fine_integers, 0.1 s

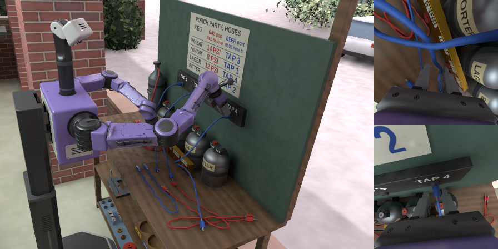R 718 -239 378, 58 0 -82, -1 -100 0, 31. L 509 22 123, 34 -9 -94, 74 -59 33, 31. Base. Camera -166 -1292 984, 48 75 -45, 86 -50 8
71823,-23935,37777,29934,-159,9494,3079,50950,2216,12285,25780,12733,3935,3124,0,0,0

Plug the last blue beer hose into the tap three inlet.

67710,-23868,42137,29938,-162,9472,3079,48956,2751,17835,25792,12741,3931,3124,-6,0,0
